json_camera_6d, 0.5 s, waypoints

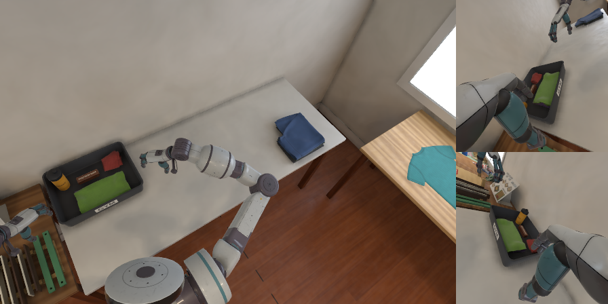R -373 80 1469, -22 49 84, -95 -31 -7, 96, tips 21 -1 153, 30 116 155, 6 116 155. L -816 319 1245, -6 43 90, -27 86 -43, 94, tips 21 -1 154, 30 -115 155, 6 -115 155. Base. Camera 1546, 8 -54 -84
{"right": {"position": [-0.373, 0.080, 1.469], "rotation": [-0.227, 0.813, -0.536, -0.949, -0.309, -0.066], "gripper": 0.096, "thumb": [0.021, -0.001, 0.153], "index": [0.030, 0.116, 0.155], "middle": [0.006, 0.116, 0.155]}, "left": {"position": [-0.816, 0.319, 1.245], "rotation": [0.963, 0.263, -0.066, -0.265, 0.865, -0.427], "gripper": 0.094, "thumb": [0.021, -0.001, 0.154], "index": [0.030, -0.115, 0.155], "middle": [0.006, -0.115, 0.155]}, "base": [0.000, 0.000, 0.000]}

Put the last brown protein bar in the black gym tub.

{"right": {"position": [-0.359, 0.082, 1.470], "rotation": [-0.201, 0.815, -0.543, -0.956, -0.285, -0.074], "gripper": 0.096, "thumb": [0.021, -0.001, 0.153], "index": [0.030, 0.116, 0.155], "middle": [0.006, 0.116, 0.155]}, "left": {"position": [-0.816, 0.319, 1.245], "rotation": [0.963, 0.263, -0.066, -0.265, 0.864, -0.428], "gripper": 0.094, "thumb": [0.021, -0.001, 0.154], "index": [0.030, -0.115, 0.155], "middle": [0.006, -0.115, 0.155]}, "base": [0.000, 0.000, 0.000]}
